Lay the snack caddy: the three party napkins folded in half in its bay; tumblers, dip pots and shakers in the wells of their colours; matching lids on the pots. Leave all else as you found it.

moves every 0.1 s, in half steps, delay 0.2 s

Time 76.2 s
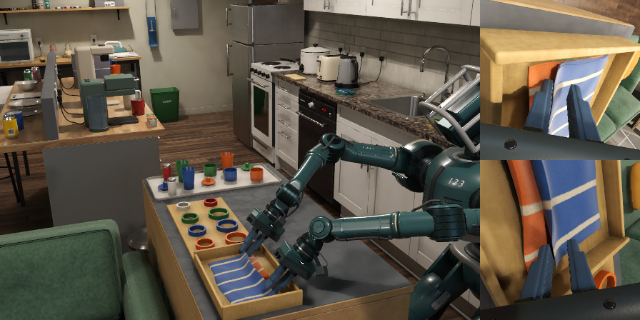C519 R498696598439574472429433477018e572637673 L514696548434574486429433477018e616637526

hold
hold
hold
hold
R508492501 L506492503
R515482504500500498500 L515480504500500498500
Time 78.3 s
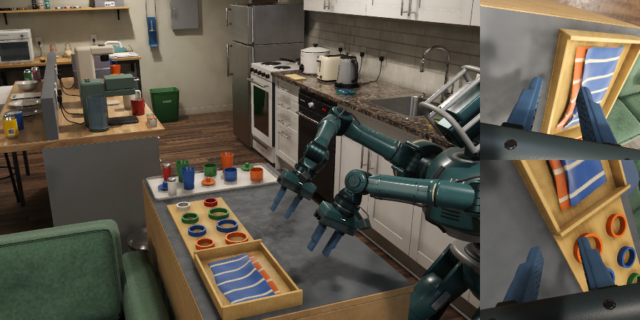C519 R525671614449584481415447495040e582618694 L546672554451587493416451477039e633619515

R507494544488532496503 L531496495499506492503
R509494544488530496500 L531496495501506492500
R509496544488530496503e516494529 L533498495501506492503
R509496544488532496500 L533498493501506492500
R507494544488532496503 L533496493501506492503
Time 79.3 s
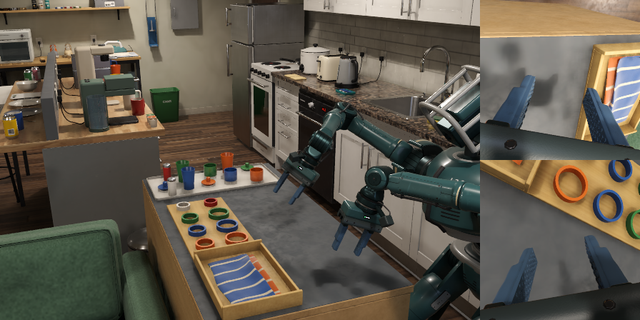C519 R530668639446584493429459558055e590618712 L565670551465594500407465487055e644619506

R509494544488530496503 L533498495499506492503
R509496544486532496500 L533496495501506492500
R509496544486532498503e518502525 L533496493501506492503e522498491
R509494544488532498500 L533496493501506492500e519496493
R510494542488530496503 L533496495501506492503
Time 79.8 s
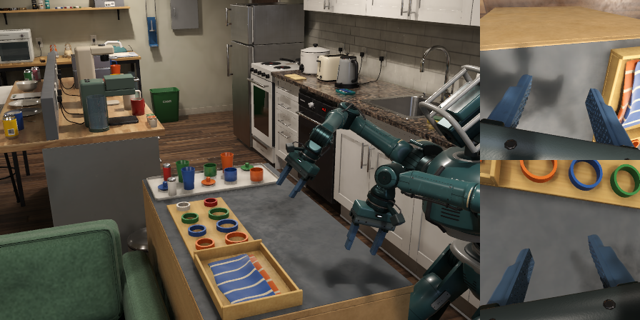C519 R533667651448585499449470581062e594620719 L574669550472596502404472492061e648620503

R510496542488530496500 L533498495501506492500
R509494544488532496503 L531496495501506492504
R511494544488532496500 L532496493501506492500
R509496544488530496503 L533496495499506492500
R509496544488530496500 L533496493499506492500
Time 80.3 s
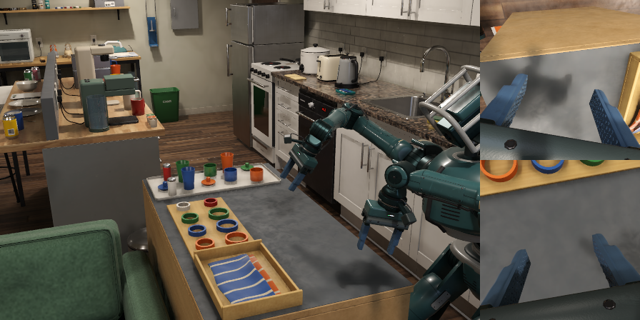C519 R535665663451587504475481595071e599622726 L583668548479598505402479497071e654620500

R509494544488532496503 L533496495501506492506
R512494542488532498500 L533496495501506492500
R512496540488530498500 L532496493501506492500
R508496538490526496500 L529496494501504492500
R505496531492522497503 L523498496501504494503
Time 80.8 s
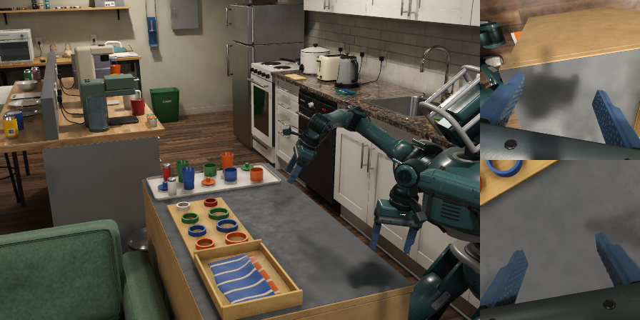C519 R538664674455589508501492600077e604627732 L592667547485599506401485502077e658621498

R505498521494516499500 L517498497
R504498515496512499500 L512498498500502498500
R503498509
R502500502498502500500
hold
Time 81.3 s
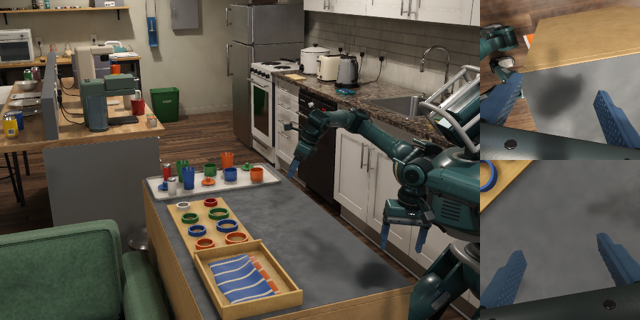C519 R540663683458590510523500597080e606629735 L598666546491599508401490506080e662623496

hold
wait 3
B499498503
B497494506
B496491509
R500500502 B495488512
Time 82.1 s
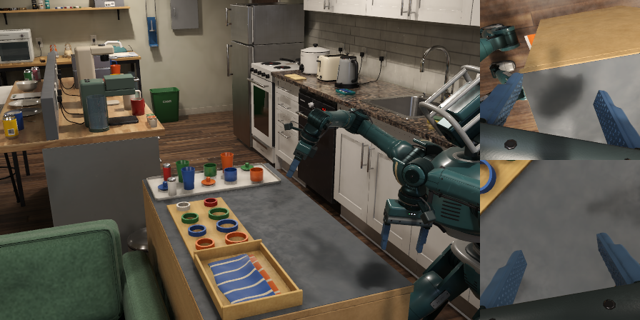C519 R540663683459591510523500597080e606630736 L599666546491599508401491506080e662623497

B494485515
B493482518
B491479520
B490477523
L502500500 B490475525
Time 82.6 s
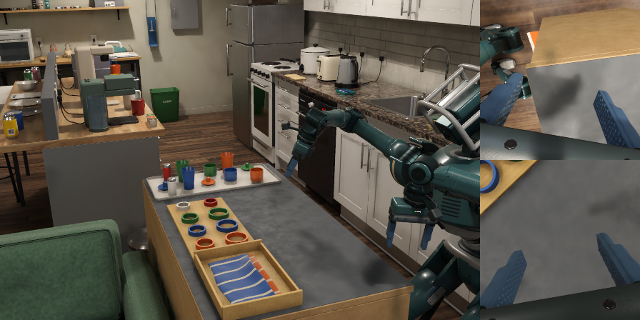C519 R538663684458591508518500598080e602630740 L604666550491599507400491501080e669623504

B489473528
B488470530
B487468531
B487466533
B486465535
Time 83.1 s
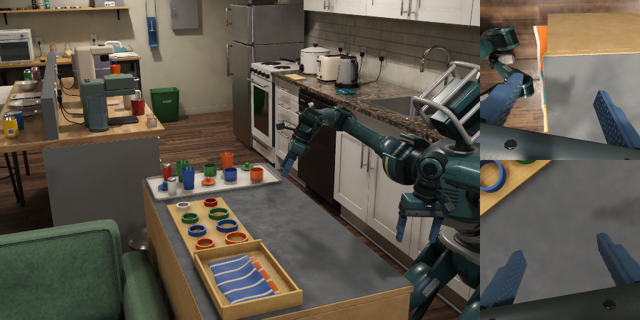C519 R534663685458591503509500600080e591630747 L613666558490599506401490491080e682623519

B485464537
B485463537
B485462538
B485461539
B485460539
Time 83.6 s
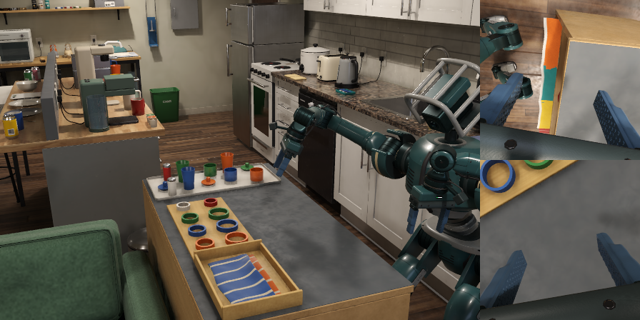C519 R528663686458591498495500600080e576630756 L623666571489599505403490478080e698623542

B484460539
B484460539
B485461539
B485462539
B485463538
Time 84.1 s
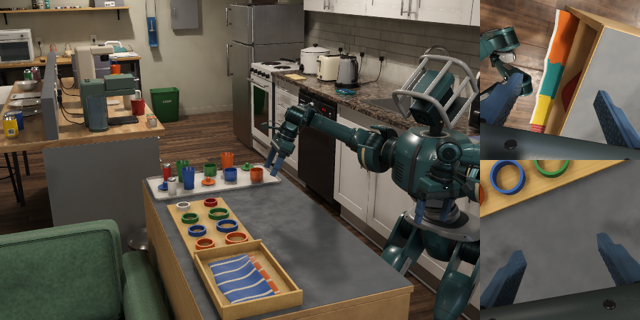C519 R521663687458591491480500598080e559630763 L632666587488599503407490463080e710623569

B485463536
B486464535
B487466534
B487468532
B488470530
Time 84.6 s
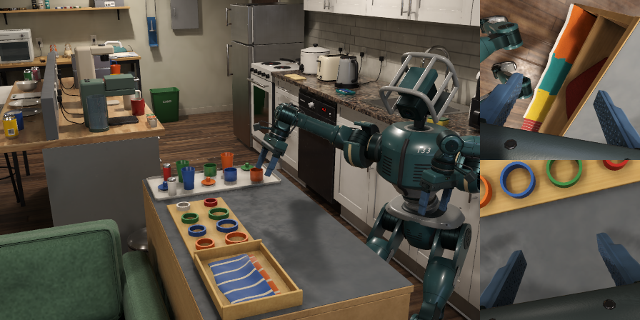C519 R515663686460591486468500595080e541630766 L639666602488599502413490452080e719623597

B489472528
B490475525
B490477523
B491479521
B492482518
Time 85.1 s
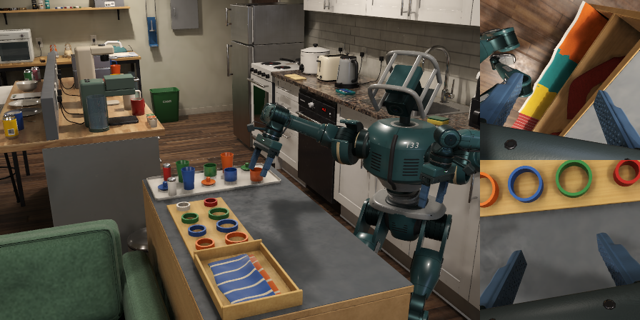C519 R510663685462591481457500590080e527630767 L642666616488599500419490442080e722623619

B494485515
B495488513
B496491510
B497493506
B499496503
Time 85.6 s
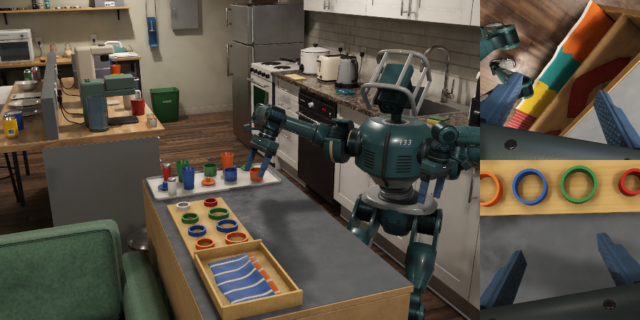C519 R507663683463591478450500587080e518630767 L644666625488599499424490436080e724623632

hold
hold
hold
hold
hold
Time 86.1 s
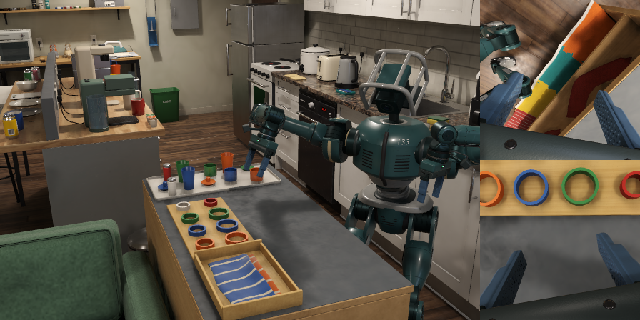C519 R506663683464591478449500586080e517630767 L644666626488599499425491435080e724623635

hold
E492500
E468497
E436494
E404491
E385489
E383489
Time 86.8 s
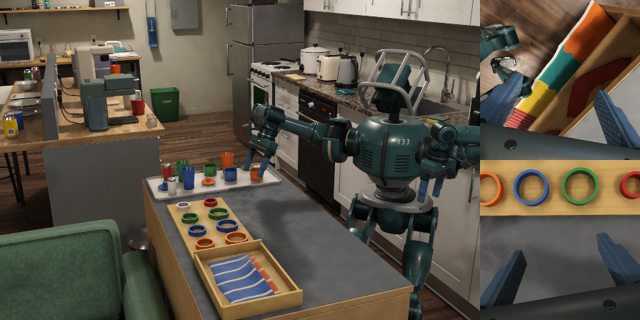C519 R506663683464591478449500586080e517630767 L644666626488599499425491435080e723623635

E399490
E430493
hold
hold
hold
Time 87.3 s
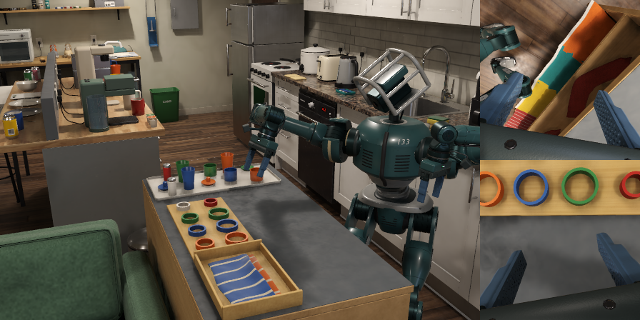C519 R506663683464591478449500586080e517630767 L644666626488599499425491435080e723623635

hold
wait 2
R500500502
R498500512
R493502525500502502500
R489502543497506504500
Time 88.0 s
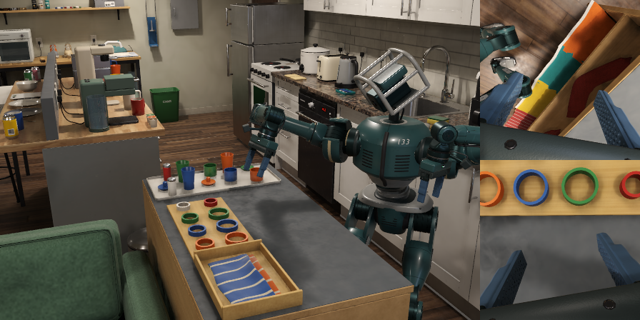C519 R506663683464591478449500586080e517630767 L644666626488599499425491435080e723623635

R487502556497506504500
R484504570499506506500
R479504582498508508503
R479504585498508508500
R480504588499508506500
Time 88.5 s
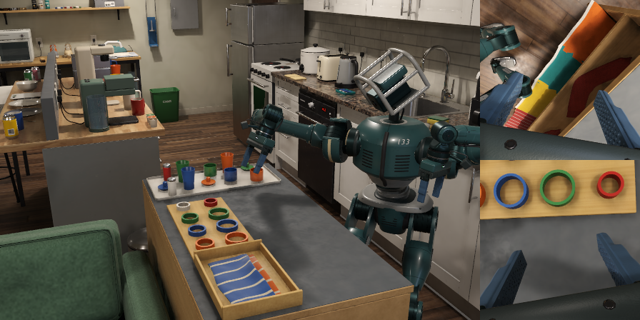C519 R503663696460589478453500588080e517640778 L644666626488599499425491435080e723623635

R478504587497510505500
R478506587497510505500e529570547
R479506585498508508500e535560548
R478504587498508508500e541552549
R478504587499508506500e548538555
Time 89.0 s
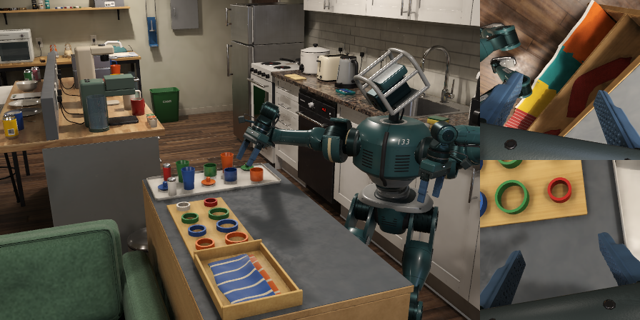C519 R498664718453585478459501591083e523661793 L644666626488599499425491435080e724623635

R478504587499508506500e554526556
R478504587496510507500e562520557
R479506585496510507500e569512561
R481508586498508508500e570512555
R480508588498506508500
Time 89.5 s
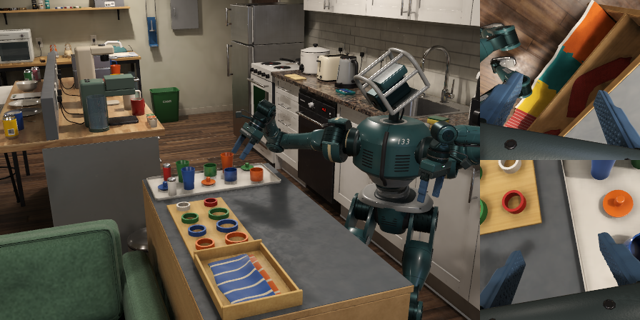C519 R491665744445581481468500595083e537671808 L644666626488599499425491435080e724622635

R478510587496506507500
R478514587496506507500
R481516586498506508500e554534515
R483514586499506506500e547532510
R481514586499506506500e542528506
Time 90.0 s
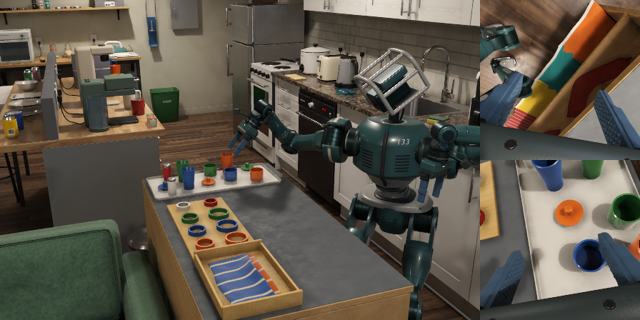C519 R486668768438576483473500596083e555677818 L644666626488599499425491435080e723623635

R481516584498506508500e542522506
R483514574499506506500e534520505
R487512563499504506500e522516500
R491508545e515512499
R494506531502502502500
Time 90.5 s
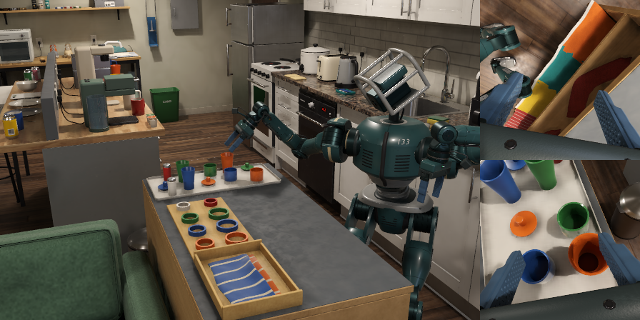C519 R481672791433572485479500598083e567684820 L644666626488599499425491435080e723623635

R495502515
R499502504500502500500
R500500500
hold
hold
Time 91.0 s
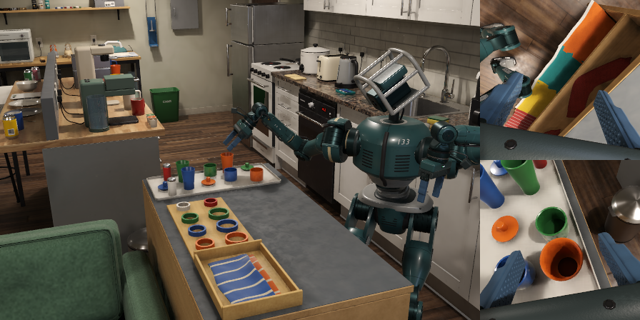C519 R480673798431571486480500598083e569686820 L644666626488599499425491435080e723623635

R498504498
R496510497
R495518497
R495524497
R491530496
R491534496500500502497e506518491
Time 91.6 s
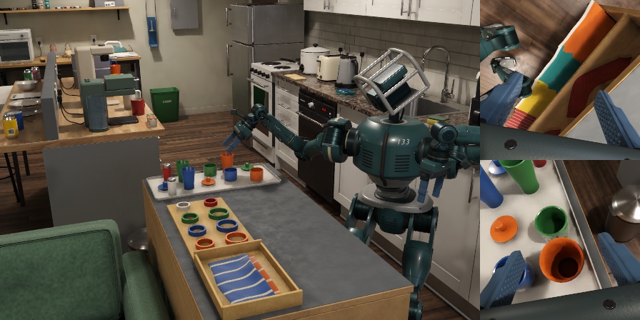C519 R479675798431571486480500598083e570687820 L644666626488599499425491435080e723623635

R491536496e503526486
R491534496500500500500e489542471
R491530496e476556456
R493526496e472558447
R496520499e473548450
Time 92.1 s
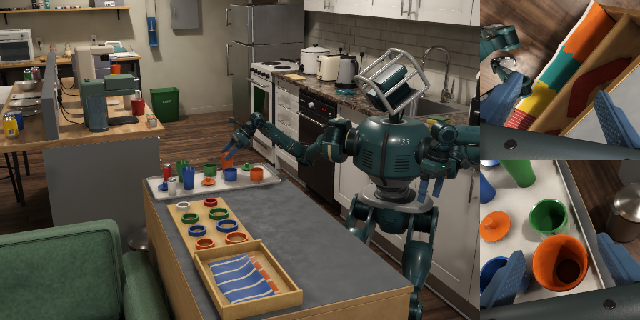C519 R476684797430570486480500598080e570694816 L644666626488599499425491435080e723623635

R498512500e478534459
R498508498e486518477
Re495506493
hold
hold
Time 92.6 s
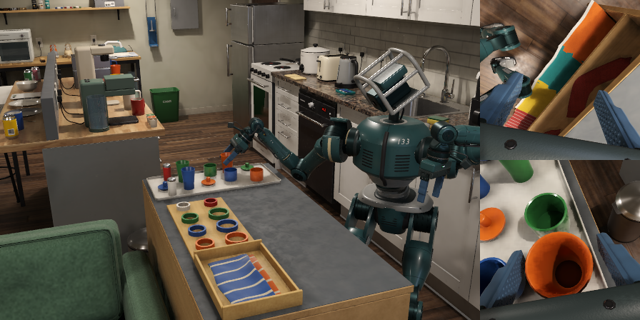C519 R475689796431571486480500598080e564705805 L644666626488599499425491435080e723623635

R500498502500500500494
hold
R500500500500500500494
R500500500500500500494
R500500500500500500494
R500500500500500500494
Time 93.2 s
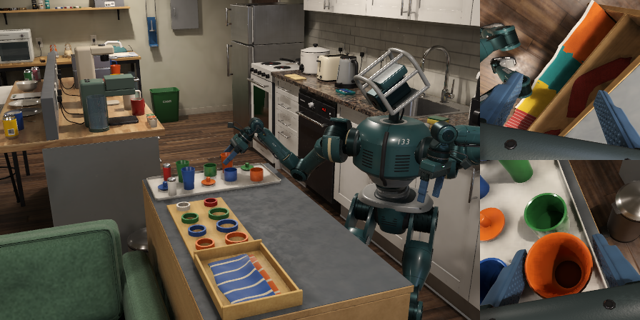C519 R475689796431571486480500598070e564705805 L644666626488599499425491435080e723623635

R500500500500500500494
R500500500500500500494
R500500500500500500494
hold
R500500500500500500494
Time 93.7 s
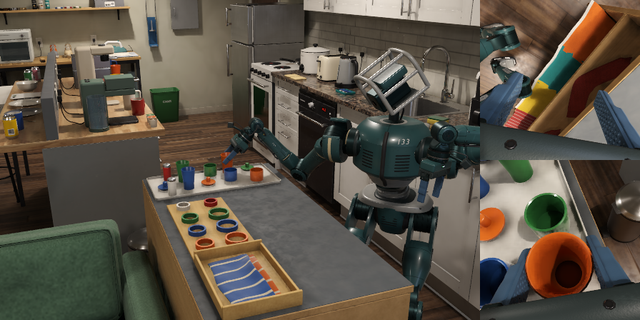C519 R475689796431571486480500598057e564705805 L644666626488599499425491435080e723623635

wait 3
R500490500
R500478500
R500464500
R502456498e474478507
R501444496e466474505
R502440492
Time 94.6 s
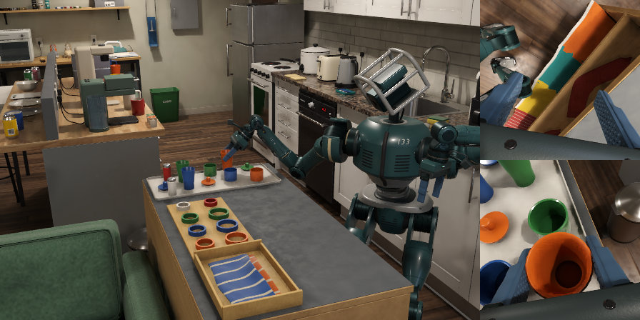C519 R475685796431571486480500598057e562702806 L644666626488599499425491435080e723623635

R502448478502498500500e477464514
R504462462500494500500e488466518
R505476446500494500500e494472517
R507486436500492500500e499476516
R508492428500492500500e494480509
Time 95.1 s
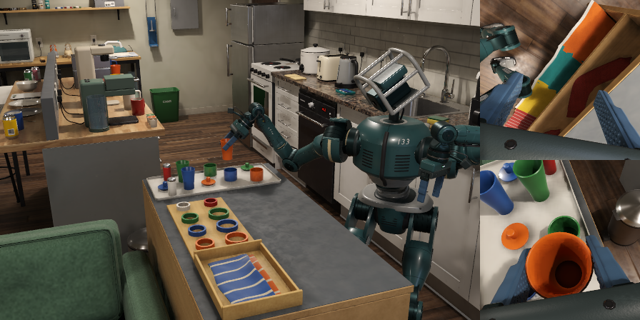C519 R476672793431571485479500598057e555693809 L644666626488599499425490435080e723623635

R508494428500492500500e484486499
R508494428500490500500e479490494
R506494428500490500500e475488491
R506496428498492500500e475486491
R504496427498492500500e473484491
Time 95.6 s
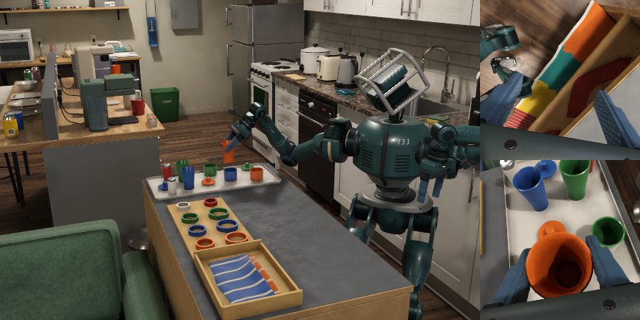C519 R478668773432571480471499596057e551688811 L644666626488599499425491435080e723623635

R501498427500492500500e471482490
R499502426500492500500e470478488
R498504428500490500500e472478488
R498504428500490500500e472476488
R496504428500492500500e470472488
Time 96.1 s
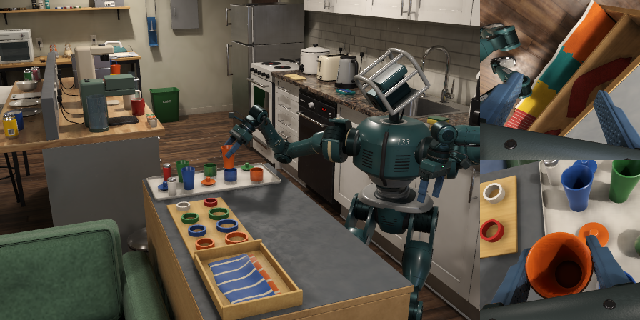C519 R478668752434571475464500593057e544683808 L644666626488599499425491435080e723623635

R496502428500492502500e469472483
R496504428500492500500e467470481
R496504428500492500500e467466479
R496504428500490500500e469466480
R498502428500490502500e469464473
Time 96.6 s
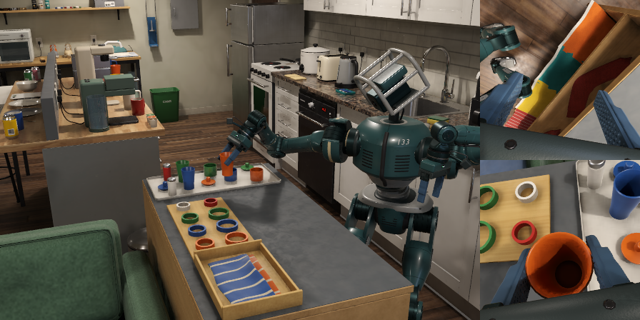C519 R477669732436571469456500590057e535675804 L644666626488599499425491435080e723623635

R496504428500492500500
R496502428498492500500
R498504428498490500500
R498504428500490502500
R496504428500492502500
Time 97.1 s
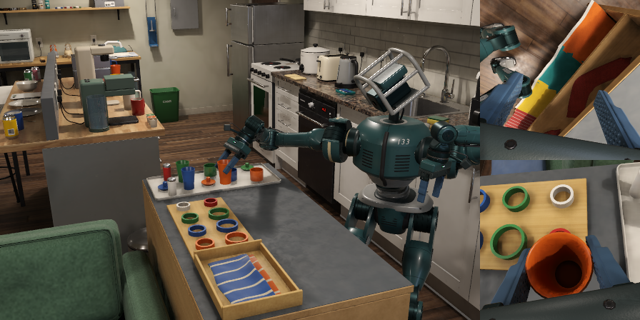C519 R476671712439571464449500586057e526664796 L644666626488599499425491435080e723623635

R496504428500492500500
R496504428500492500500
R496502428500492500500
R496504428500490500500
R494504429500490502500
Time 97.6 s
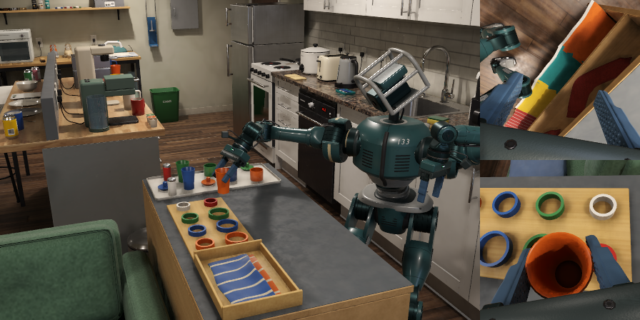C519 R475672694442571460443500582057e519652785 L644666626488599499425491435080e723623635

R490506431498492502500e488460447
R486506430498494500500
R483506431500494500500
R483510431500492500500
R483508431500492502500
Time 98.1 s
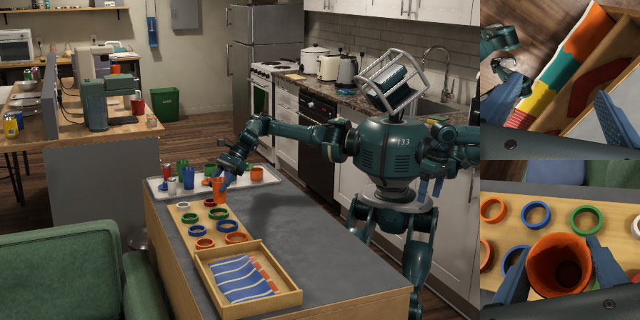C519 R472674672446571455436500577057e515640770 L644666626488599499425491435080e723623635

R483508431500492502500
R483508433500494502500
R484508440498494500500
R486506446498494500500e504492448
R487504453500496502500
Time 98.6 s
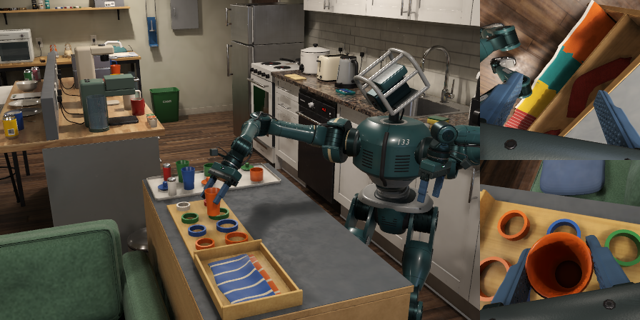C519 R467677653448571452431499573057e514636752 L644666626488599499425490435080e723623635

R489504461500496502500
R492504468500496500500
R495502476
R495500485500498500500
R498500491
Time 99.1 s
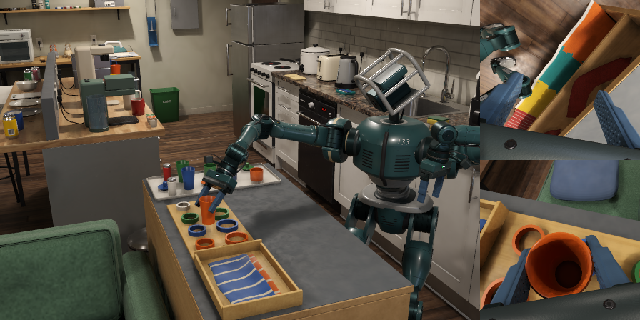C519 R464679641451571449428500569057e515635740 L644666626488599499425491435080e723623635

hold
hold
hold
R499500496
R498500489
R500502482
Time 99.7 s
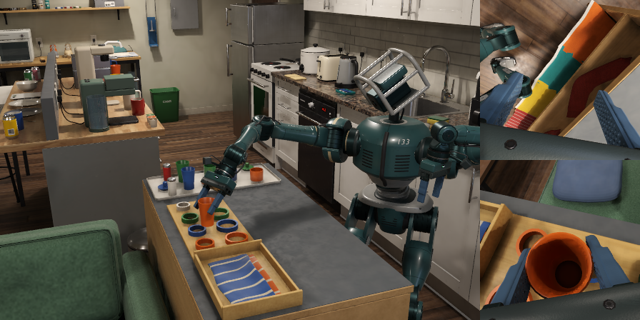C519 R464679639451571449427500569057e515635737 L644666626488599499425491435080e723623635

R501502476
R500504469
R501504464
R500504461
R500502461
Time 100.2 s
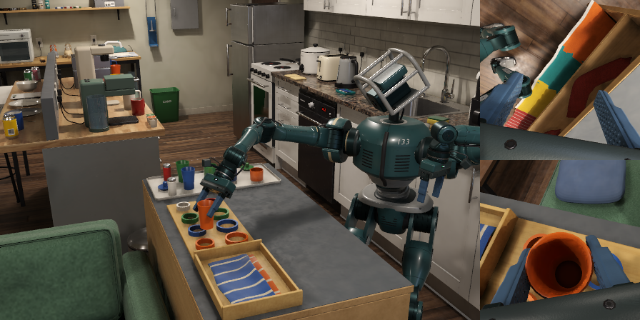C519 R463679633451571449427500569057e517636731 L644666626488599499425491435080e723623635

R499502463
R500504467
R500506471
R499508475
R500510482
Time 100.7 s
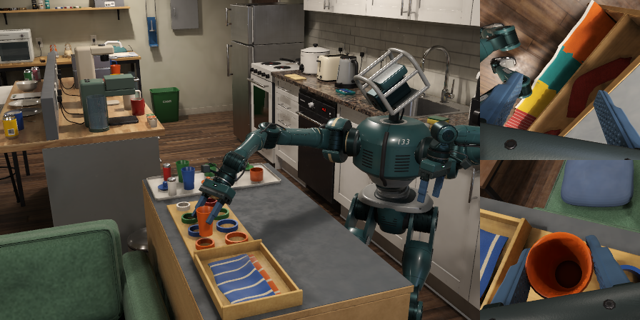C519 R463681623452571449427500569057e521638719 L644666626488599499425491435080e723623635

R499508485
R500506488
R502504492
R501500496
R500500498
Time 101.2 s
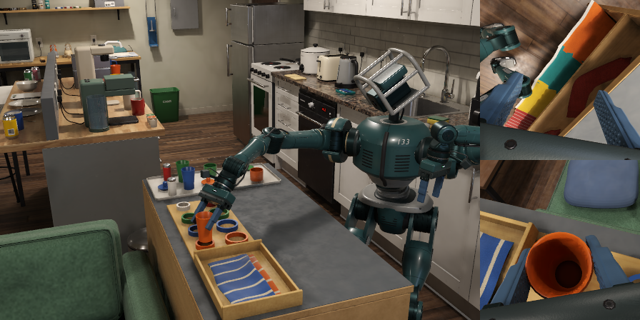C519 R463683618451571449427500569057e524641712 L644666626488599499425491435080e723623635

hold
hold
R500502502
R498504502
R498506502
R500510500
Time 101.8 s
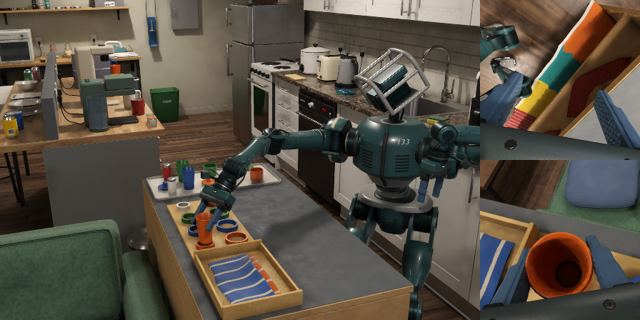C519 R463683617451571449427500569057e524641712 L644666626488599499425491435080e723623635

R500512502
R500512502
R500512500
R500512500
R500510500
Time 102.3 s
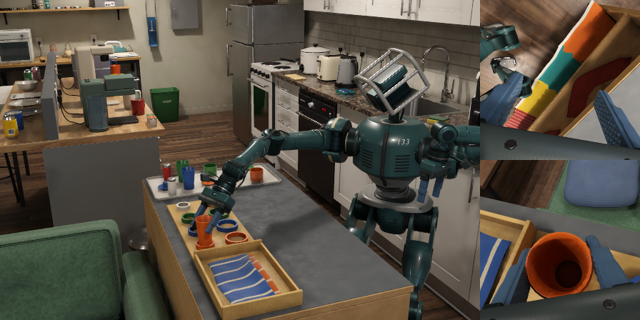C519 R463686618451571449428500569057e524642712 L644666626488599499425491435080e723623635

R500510500
R500508500
R500506500
hold
hold
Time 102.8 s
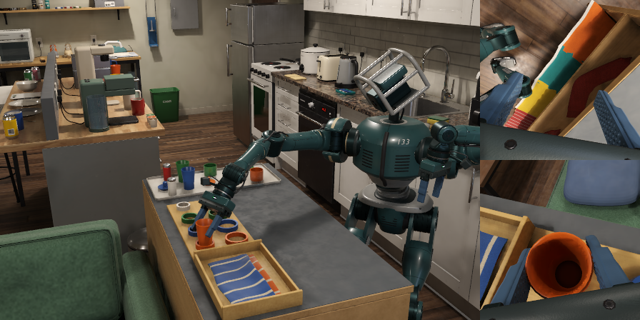C519 R463689618451571449428500569057e524644712 L644666626488599499425491435080e723623635

R500502500500500500521
hold
hold
hold
R500500500
hold
